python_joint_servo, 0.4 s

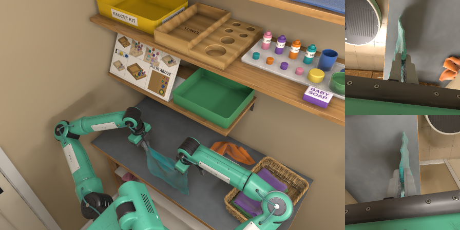R joints 124 19 -89 109 -61 80 0, 424 51 259, 10 19 -98, -99 -1 -10, 7. L joints 120 66 -83 123 -60 98 -27, 419 272 259, 11 -19 -97, 99 1 11, 5. Torso joints 491. Base. Camera -167 -389 1362, 54 45 -71, 61 -79 -4
right.servo_j([2.170, 0.328, -1.554, 1.904, -1.070, 1.392, 0.002])
right.gripper.move(0.007)
left.servo_j([2.096, 1.160, -1.453, 2.151, -1.053, 1.711, -0.470])
left.gripper.move(0.005)
torso.move(0.491)
base.move(0.000, 0.000, 0.000)

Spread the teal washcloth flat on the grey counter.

right.gripper.move(0.004)
left.servo_j([2.095, 1.159, -1.453, 2.149, -1.051, 1.712, -0.469])
left.gripper.move(0.000)
